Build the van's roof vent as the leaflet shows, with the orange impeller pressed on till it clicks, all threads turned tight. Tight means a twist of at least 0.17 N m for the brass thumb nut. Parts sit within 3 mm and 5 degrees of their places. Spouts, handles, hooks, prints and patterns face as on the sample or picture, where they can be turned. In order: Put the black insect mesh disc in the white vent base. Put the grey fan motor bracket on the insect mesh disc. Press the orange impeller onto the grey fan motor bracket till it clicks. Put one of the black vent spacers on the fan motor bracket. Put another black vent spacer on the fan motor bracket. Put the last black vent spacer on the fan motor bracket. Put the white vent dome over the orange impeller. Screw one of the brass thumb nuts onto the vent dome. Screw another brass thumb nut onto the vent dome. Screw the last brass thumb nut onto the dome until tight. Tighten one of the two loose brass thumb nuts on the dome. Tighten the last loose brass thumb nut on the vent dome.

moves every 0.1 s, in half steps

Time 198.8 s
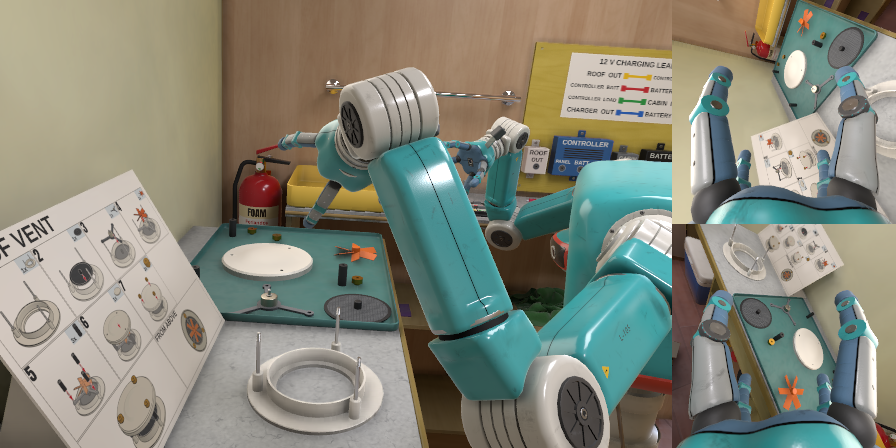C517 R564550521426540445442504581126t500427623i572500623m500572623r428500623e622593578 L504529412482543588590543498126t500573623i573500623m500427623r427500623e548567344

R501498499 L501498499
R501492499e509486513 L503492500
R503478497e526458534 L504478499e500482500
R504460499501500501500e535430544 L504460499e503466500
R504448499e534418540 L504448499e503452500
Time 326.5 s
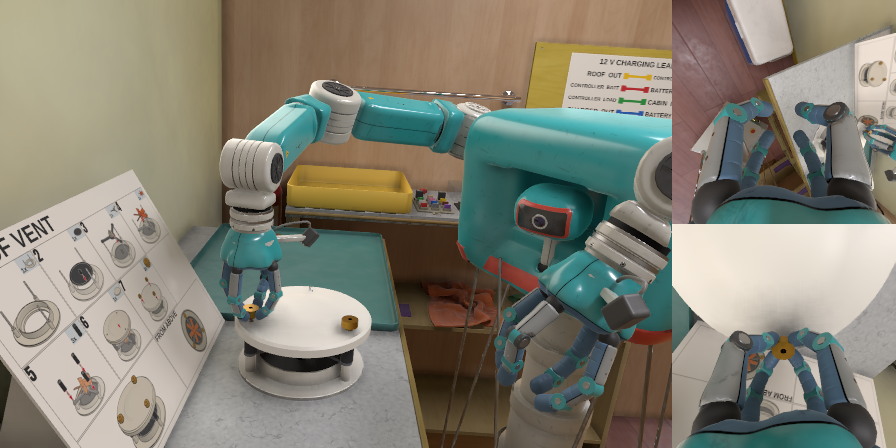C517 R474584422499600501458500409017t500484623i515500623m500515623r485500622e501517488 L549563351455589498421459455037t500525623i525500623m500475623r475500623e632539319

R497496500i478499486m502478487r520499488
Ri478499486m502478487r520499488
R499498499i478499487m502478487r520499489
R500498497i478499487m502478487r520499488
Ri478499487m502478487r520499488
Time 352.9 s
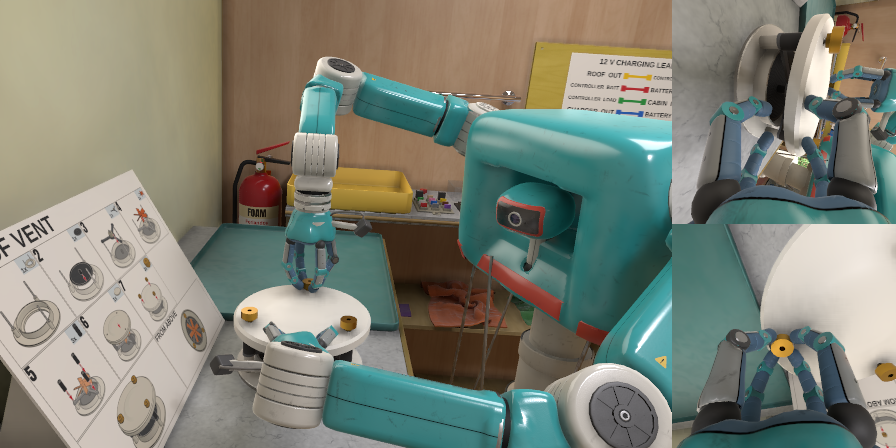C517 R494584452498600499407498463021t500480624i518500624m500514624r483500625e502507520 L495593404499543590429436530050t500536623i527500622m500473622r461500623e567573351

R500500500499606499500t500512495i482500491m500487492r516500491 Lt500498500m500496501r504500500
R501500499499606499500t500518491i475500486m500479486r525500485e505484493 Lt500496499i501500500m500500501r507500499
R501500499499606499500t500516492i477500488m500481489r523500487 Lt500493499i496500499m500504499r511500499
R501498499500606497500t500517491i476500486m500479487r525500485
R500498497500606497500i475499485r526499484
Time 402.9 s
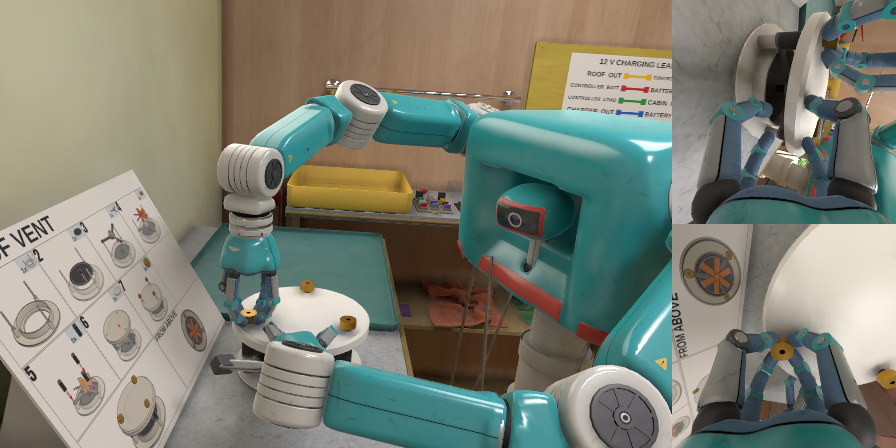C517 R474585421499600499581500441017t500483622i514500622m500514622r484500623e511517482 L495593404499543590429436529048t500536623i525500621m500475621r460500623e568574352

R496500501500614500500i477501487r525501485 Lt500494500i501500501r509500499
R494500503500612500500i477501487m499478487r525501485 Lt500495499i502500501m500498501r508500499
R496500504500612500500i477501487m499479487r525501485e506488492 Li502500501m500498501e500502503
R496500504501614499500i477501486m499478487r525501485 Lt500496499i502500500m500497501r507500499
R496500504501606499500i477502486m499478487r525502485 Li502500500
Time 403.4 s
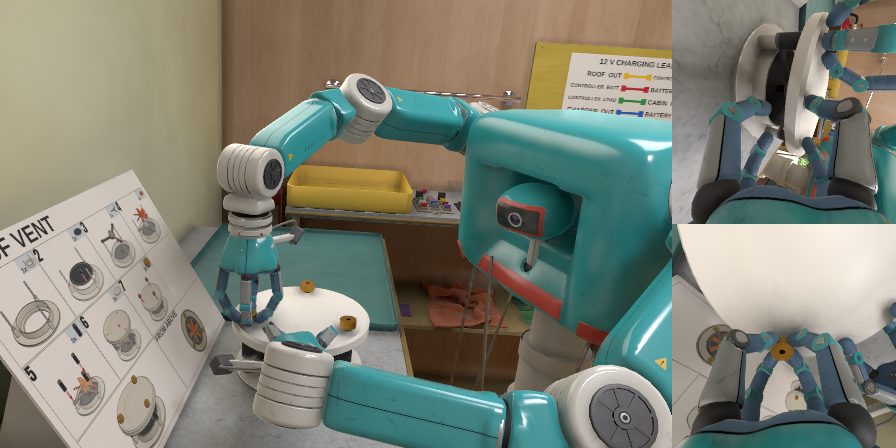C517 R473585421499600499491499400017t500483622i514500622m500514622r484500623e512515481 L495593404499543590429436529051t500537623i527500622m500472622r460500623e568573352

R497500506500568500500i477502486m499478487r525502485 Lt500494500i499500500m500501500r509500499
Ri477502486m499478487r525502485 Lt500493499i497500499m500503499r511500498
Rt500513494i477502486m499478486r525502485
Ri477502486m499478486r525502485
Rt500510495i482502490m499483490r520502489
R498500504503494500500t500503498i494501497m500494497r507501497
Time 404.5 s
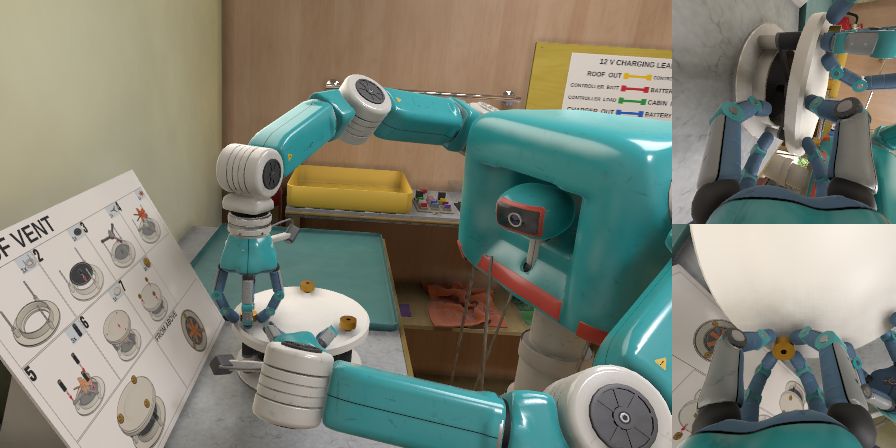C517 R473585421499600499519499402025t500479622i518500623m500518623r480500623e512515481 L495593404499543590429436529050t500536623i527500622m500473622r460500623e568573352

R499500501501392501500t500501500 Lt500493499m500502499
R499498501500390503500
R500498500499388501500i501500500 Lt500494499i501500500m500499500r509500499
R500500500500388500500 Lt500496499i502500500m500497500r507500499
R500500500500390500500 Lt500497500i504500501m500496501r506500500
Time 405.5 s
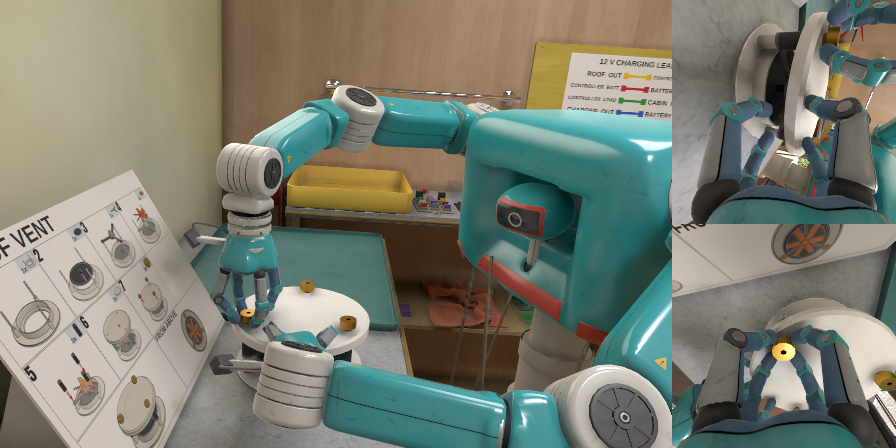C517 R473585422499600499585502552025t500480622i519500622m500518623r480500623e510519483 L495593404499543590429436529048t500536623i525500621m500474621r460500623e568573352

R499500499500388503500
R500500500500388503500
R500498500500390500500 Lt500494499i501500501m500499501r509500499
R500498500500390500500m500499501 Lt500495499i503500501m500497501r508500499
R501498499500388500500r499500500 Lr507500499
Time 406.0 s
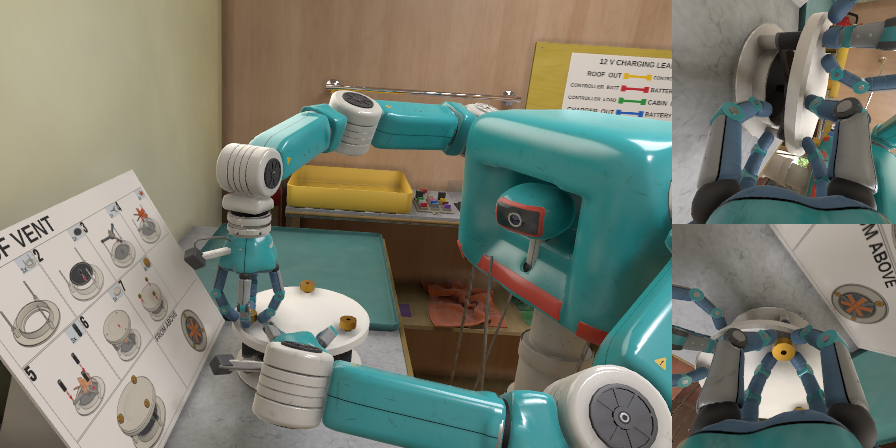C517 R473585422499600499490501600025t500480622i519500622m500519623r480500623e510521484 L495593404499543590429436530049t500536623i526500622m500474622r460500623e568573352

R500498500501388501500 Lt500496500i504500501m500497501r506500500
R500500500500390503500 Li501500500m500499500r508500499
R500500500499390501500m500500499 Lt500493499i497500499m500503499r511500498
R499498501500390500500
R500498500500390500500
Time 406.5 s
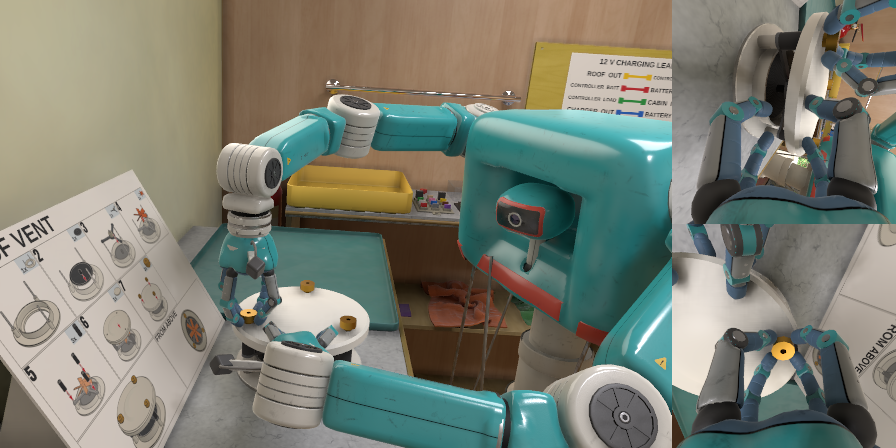C517 R473585422499600499410499544024t500480622i519500622m500518622r480500623e509523484 L495593404499543590429436530048t500536623i526500621m500474621r460500623e568573352

R499498499500388500500
R500498500500388503500i501500500m500502500r498500500 Lt500494499i501500500m500499500r510500499
R500498500500388503500t500499500i503500500m500504500 Lt500495500i502500501m500497501r508500500
R500498500500390500500t500498501m500504501 Lt500496499i504500501m500496501r507500499
R500498500500390500500t500497501 Lt500496500
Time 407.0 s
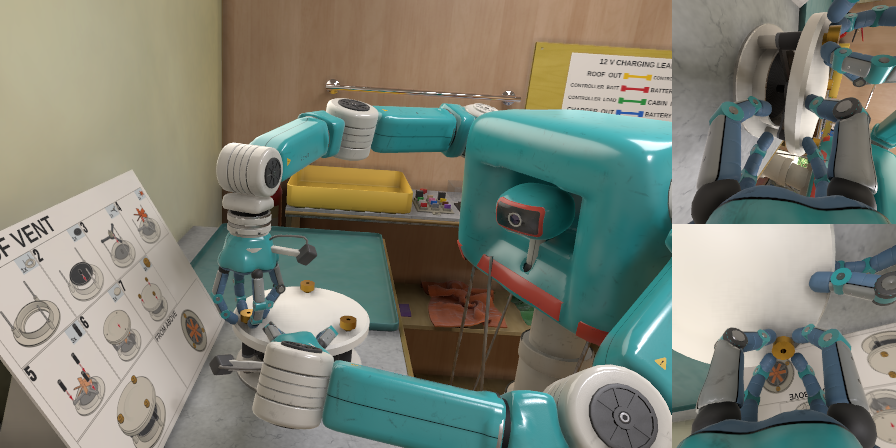C517 R473585422499600499415498447029t500479622i522500622m500522623r478500623e509524485 L495593404499543590429436529051t500537623i527500622m500472622r460500623e568573352

R500498500501396501500i502500501 Lr506500499
R500500500501434501500 Lt500493499i498500499m500502499r510500498
R500500500500476500500 Li496500499m500504499r511500499
Rt500498501
Li498500500m500502500
Rt500502501i495500500m500496500r503500500
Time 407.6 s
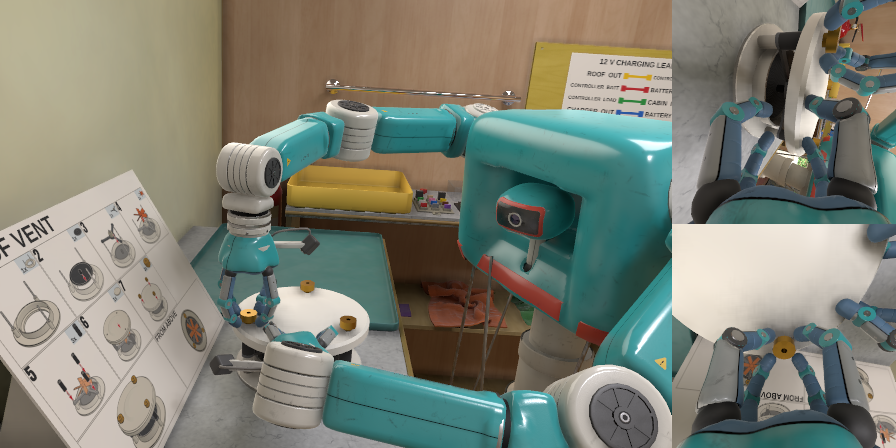C517 R473585422499600499443498418031t500478623i523500623m500522623r477500623e509524485 L495593404499543590429436529048t500536623i525500621m500475621r460500623e568573352

R500500500500504500500t500504501i494500500m500495500r504500500 Lt500494499i501500500m500499500r509500498
R500500500500510500500r504500500 Lt500496499i503500501m500497501r507500499
R500500500500522500500t500505500i494500499m500495500r504500500 Li504500501m500496501r506500499
R501498499500538500500i496500500m500495500r504500500 Lt500497500i504500501m500496501r505500500
R500498497500566500500t500499500i499500499m500495500r504500500 Lt500494500i499500500m500501500r509500499
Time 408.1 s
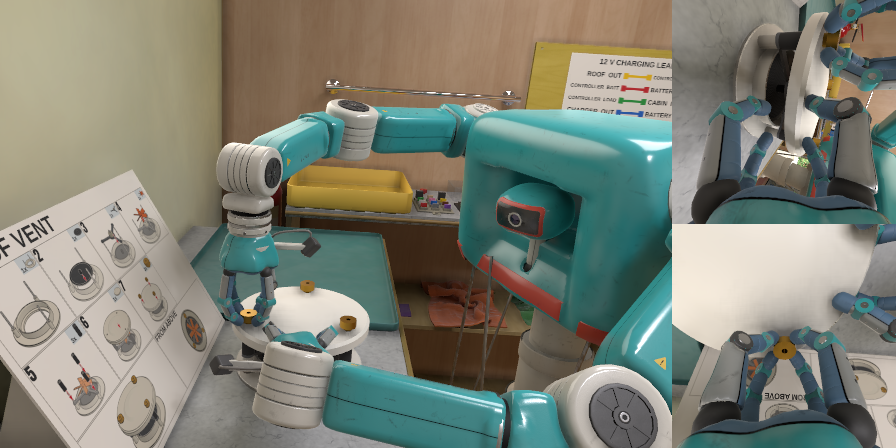C517 R473585422499600499430499429020t500483624i518500624m500517624r483500623e509524485 L495593404499543590429436530052t500537623i528500622m500472622r460500623e568573352

R499500499500590500500m500500499r505500500e503494500 Lt500493499i497500499m500503499r511500499
R499500499499602499500t500503499i496500499m500497499r501500500 Lm500504499
R500500500499604499500t500510496i487500495m500489495r510500495
R500500500500604500500t500516492i479500489m500480489r518500489
R500500500500606500500t500519490i475500485m500475485r524500485 Lm500499500
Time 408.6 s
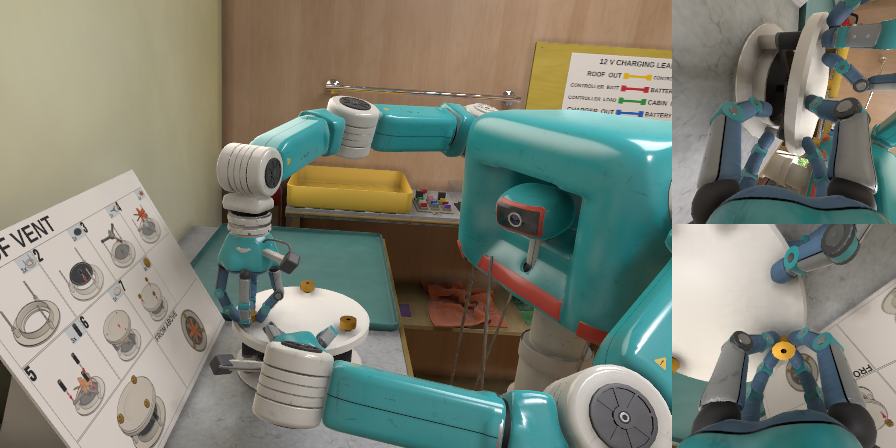C517 R473585422499600499400499510018t500484623i516500623m500515623r485500623e509523484 L495593404499543590429436530048t500536623i526500621m500475621r460500623e568573352

R499500499499606499500t500518490 Lt500495500i502500501m500497501r508500499
R499498499499604499500 Lt500496500i503500501m500496501r506500499
R499498499500606500500i477500486 Lt500497500i504500501m500496501
R499498499500606500500 Li504500501m500497501r505500500
R499498499500606500500e503490494 Lt500496499i501500500m500499500r506500499
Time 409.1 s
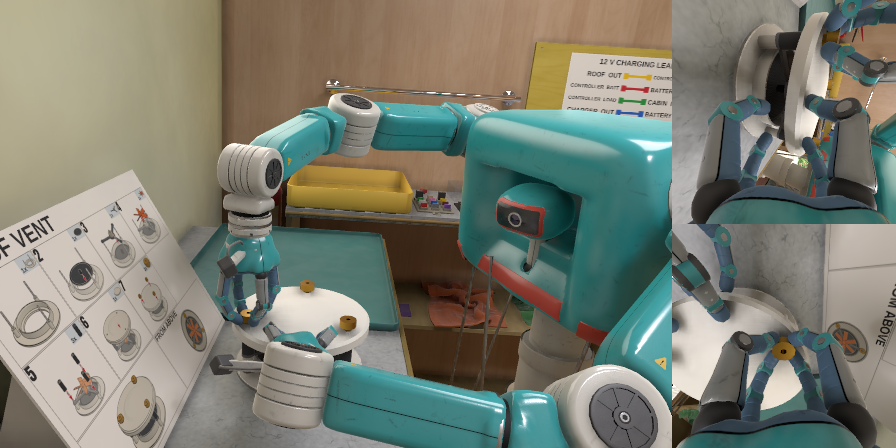C517 R473585422498600499452500588017t500484623i515500623m500515623r485500623e509522484 L495593404499543590429436529053t500537623i529500622m500471622r460500623e568573352

R499498499499606499500 Lt500493499i497500499m500503499r509500499
R499500499499606499500 Li495500498m500505498r511500498
R499500499499604499500 Li496500499m500504499
R499498499501606499500 Lt500493499
R499500499501606499500
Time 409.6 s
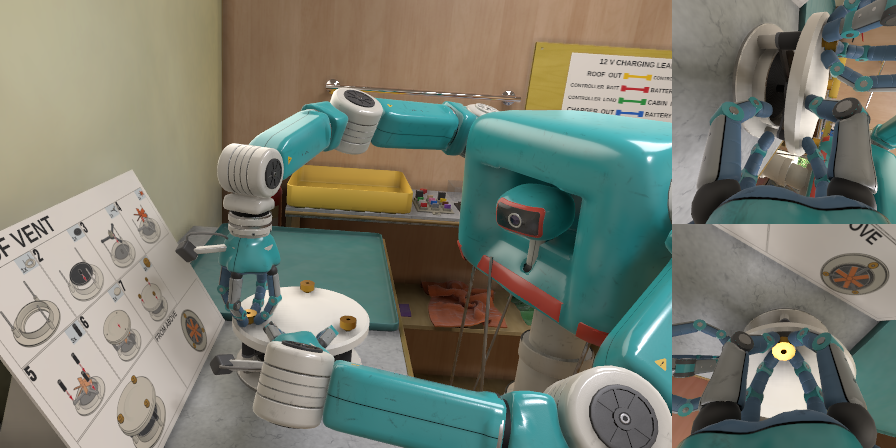C517 R473585422499600499545502589017t500484623i515500623m500515623r485500623e510520484 L495593404499543590429436529048t500536623i525500621m500475621r460500623e568574352

R499500499500606500500
R497500500500606500500 Lt500495499i502500500m500498500r508500499
R497500500500606500500 Lt500496500i504500501m500496501r506500500
R497500500500604500500 Lt500497500i505500501m500495501r505500500
R499500501499606499500 Lt500495500i502500501m500498501r507500500
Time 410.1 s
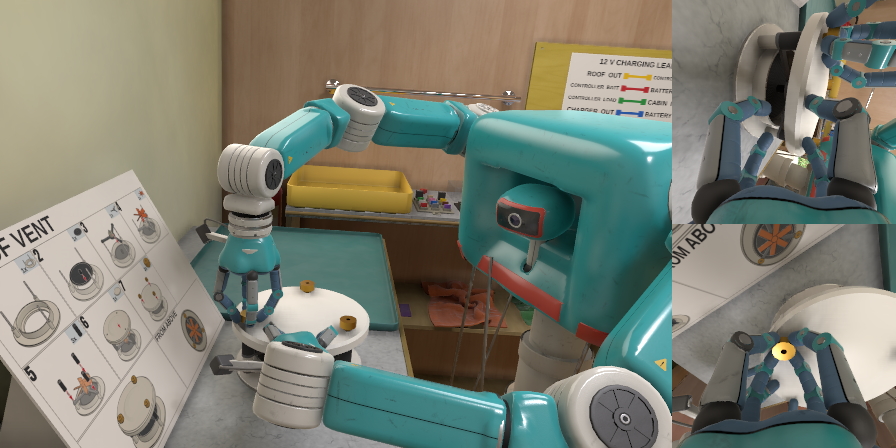C517 R473585422498600499597502523017t500484623i515500623m500515623r485500623e510519483 L495593404499543590429436529051t500537623i527500622m500473622r460500623e568574352

R499500501499606499500 Lt500493498i497500499m500503499r511500498
R499500501501606499500
R499500501501598499500
R499500501500562500500 Lt500493499
R499500501500524500500
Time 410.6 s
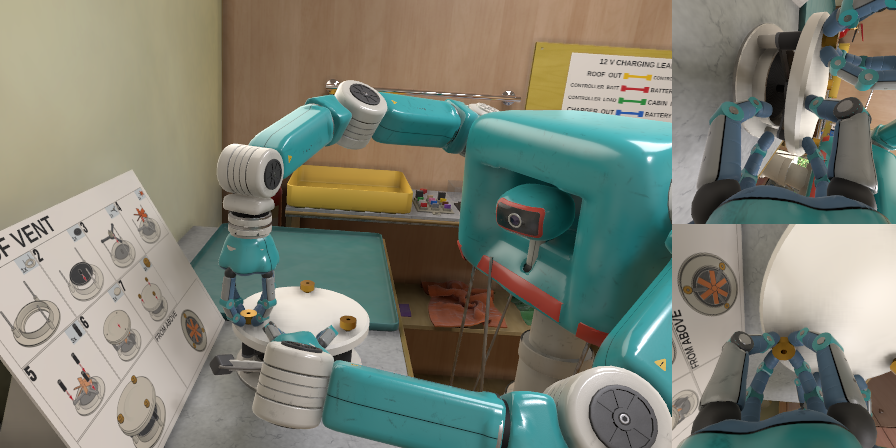C517 R473585422499600499578500437017t500484623i515500623m500515623r485500623e511517482 L495593404499543590429436529048t500536622i526500621m500474621r460500623e567574352

hold
hold
R499500501500536500500
R499500501500572500500i477499487m499476486r523499485
R499500501500588500500e505492493
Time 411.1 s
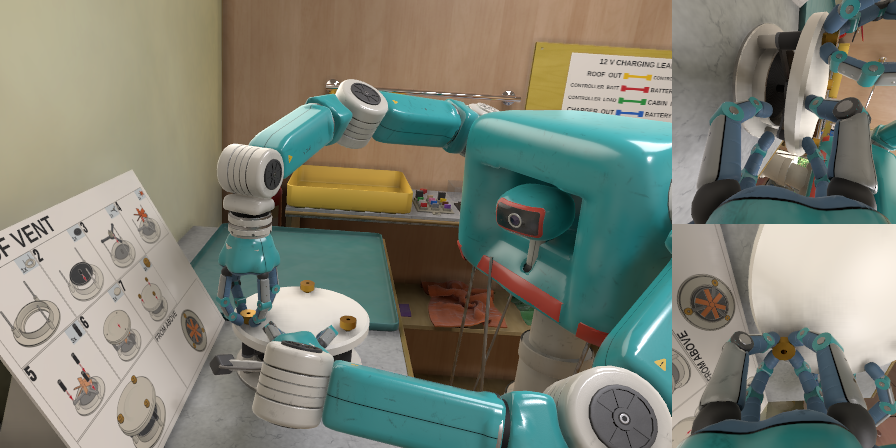C517 R473585422498600499562500422017t500484623i515500623m500515623r485500623e511517482 L495593404499543590429436530048t500536623i525500621m500475621r460500623e567574352

R499502501500590500500
R499502501499590499500
R499502501499582499500 Lr510500499
R500502500501552499500 Lt500494499i501500500m500499500
R500502500501520499500 Lr509500499
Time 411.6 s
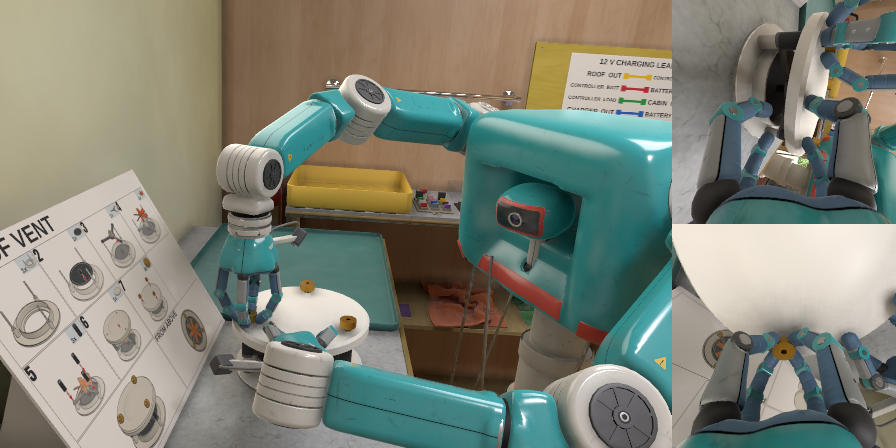C517 R473585421499600499489499401017t500484623i516500623m500515623r485500622e512515481 L495593404499543590429436530048t500536623i526500621m500475621r460500623e567573352

Li501500501
R500502500500502500500 Lt500493499i499500500m500501500r511500498
hold
hold
R500500500500494500500t500513493i482499491m499481490r518499490
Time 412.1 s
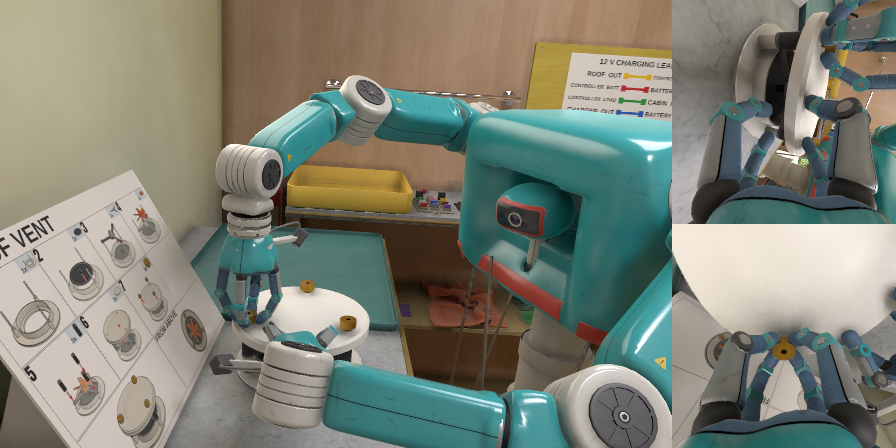C517 R473585421499600499487499401017t500484623i516500623m500515623r485500622e512515481 L495593404499543590429436530048t500536623i525500621m500475621r461500623e567573352

R500500500500486500500t500505498i494500497m500493497r506500497 Lr510500499
R500500500500470500500t500499500i501500500m500501500r499500500 Lt500494499i501500500m500499500r509500499
R500500500500450500500t500498500i502500500m500502500r498500500 Li502500501m500498501
R500500500499424501500t500497500i503500500m500503500r497500500 Lt500495499r508500499
R500500500499402501500t500496500i504500500m500504500r496500500
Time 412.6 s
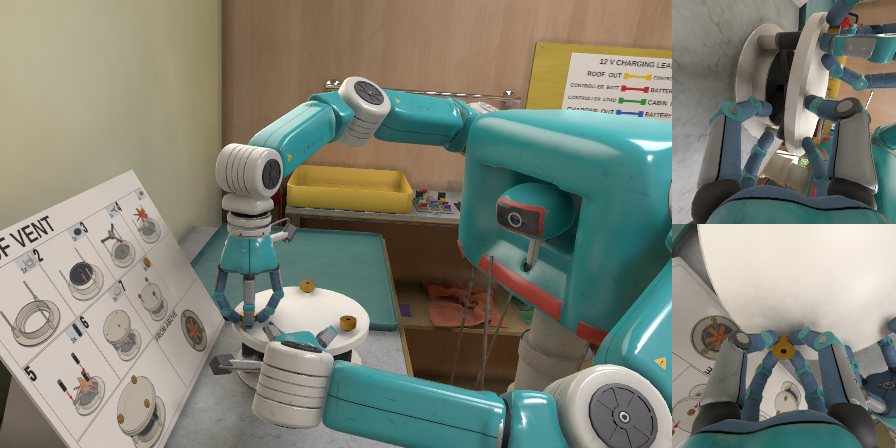C517 R473585421499600499524499403023t500481623i517500623m500517623r482500623e512516481 L495593404499543590429436530049t500536623i527500622m500474622r460500623e567573352

R499500501501394501500t500495500i507500501m500506500r494500500 Lt500494499r509500499
R499500501501392501500t500496499i507500500r496500500
R501500499500392500500t500498500i507500501 Li499500500m500501500
R500500500499392501500i507500501
R500500500499392501500
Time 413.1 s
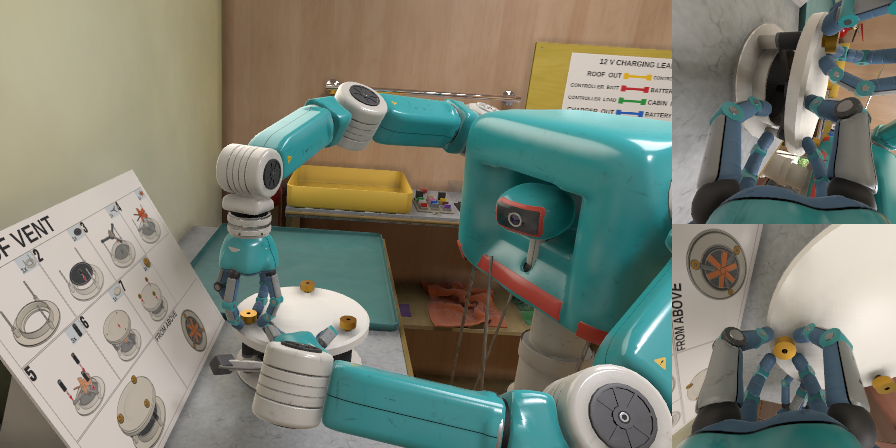C517 R473585421499600499590501457032t500476623i522500622m500522623r477500623e511518482 L495593404499543590429436530049t500536623i527500622m500474622r460500623e567573352

R500500500500392500500i504500501m500501500
R500500500501392501500i499500501 Lt500495499i501500500m500498500r508500499
R500500500500400503500i497500500m500503501 Li502500500r507500499
R501500501500436500500 Li503500500m500497500
Li501500500m500499500r508500499
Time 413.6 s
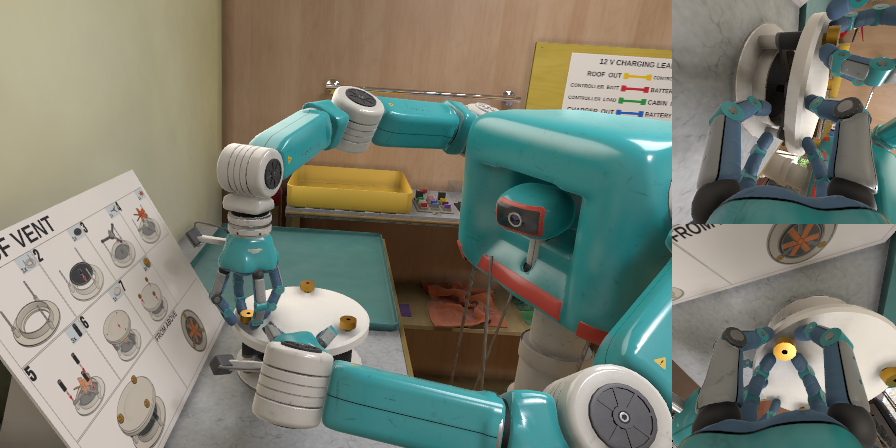C517 R473585421498600499588502547031t500476623i525500623m500521622r477500623e510520483 L495593404499543590429436530050t500536622i527500622m500473622r460500623e567573352

R500500500m500504502 Lt500493499i497500499m500503499r511500498
hold
Rt500505500i496500500m500499501r503500500
R500500500500504500500i495500500m500497501r504500500 Li499500500
R500500500500510500500t500506500i495500500m500496501r504500500
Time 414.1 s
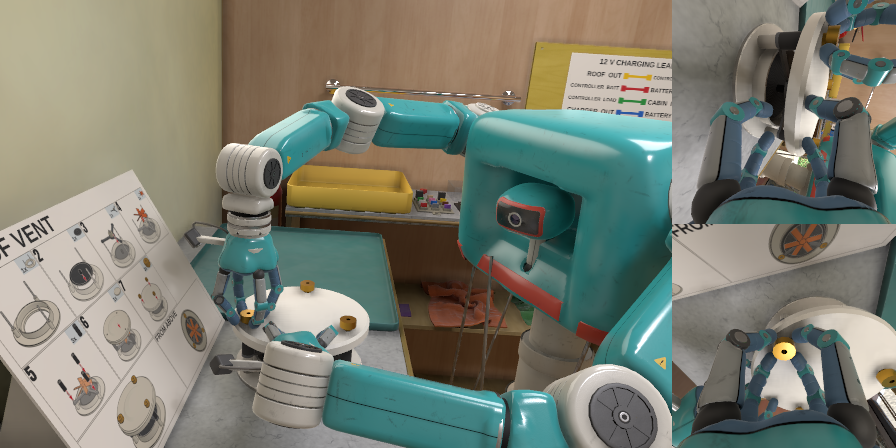C517 R473585422499600499587501549025t500481623i520500623m500519623r480500623e510520483 L495593404499543590429436530048t500536622i525500621m500475621r460500623e568573352

R500500500500522500500t500506500i495500500m500496500r504500500
R500500500500538500500t500505500i495500500m500501500r504500500
R499500499500568500500t500500499i495500500m500501500r504500500
R501500499500596500500t500505498i495500498m500494498r505500498
R501500499500610500500t500511494i487500492m500484493r514500493e504486496 Lm500499500r510499499
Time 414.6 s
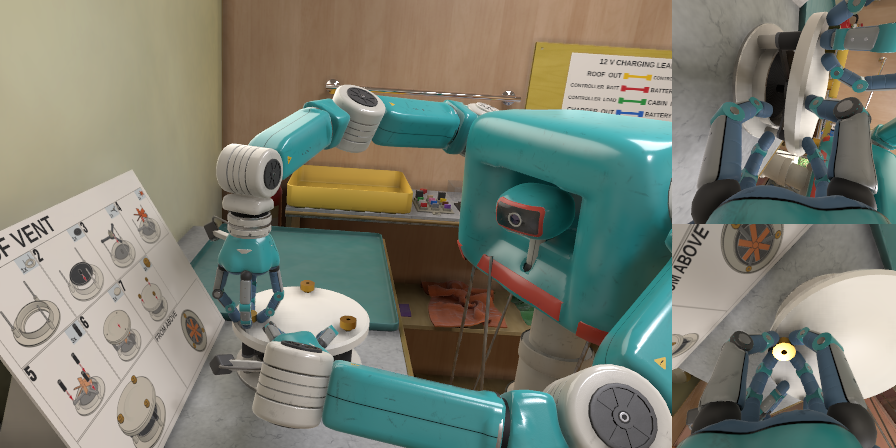C517 R473585422499600499600501493019t500484623i516500623m500517622r483500623e510519483 L495593404499543590429436530048t500536622i525500621m500475621r460500623e568573352

R500500500500606500500t500517491i478500486m500478488r521500487 Li501500500
R501498499500570500500t500517490i477500486m500477487r522500487 Lt500494499r509499499
hold
R499498499i478500487 Lt500493499i499500500m500501500r511499499
hold
